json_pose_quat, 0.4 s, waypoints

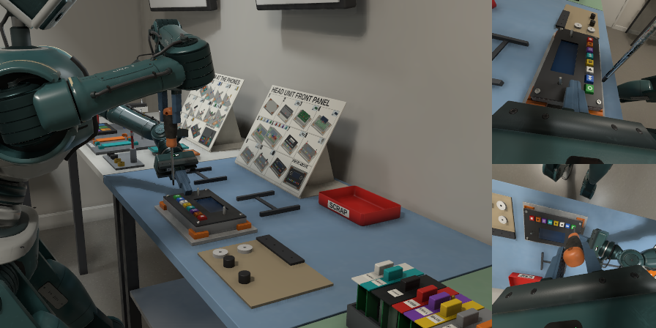R 341 119 255, 0 -1 -100, -61 79 0, 32. L 380 137 55, 18 -83 -53, -98 -20 0, 0. Base. Camera 180 -1195 507, 25 93 -27, 96 -26 0
{"right": {"position": [0.341, 0.119, 0.255], "rotation": [0.001, 0.323, -0.946, 0.003], "gripper": 0.032}, "left": {"position": [0.380, 0.137, 0.055], "rotation": [0.306, 0.678, -0.551, 0.379], "gripper": 0.000}, "base": [0.000, 0.000, 0.000]}

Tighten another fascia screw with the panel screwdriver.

{"right": {"position": [0.327, 0.137, 0.255], "rotation": [0.002, 0.537, -0.843, 0.003], "gripper": 0.001}, "left": {"position": [0.379, 0.138, 0.050], "rotation": [0.305, 0.680, -0.552, 0.373]}}
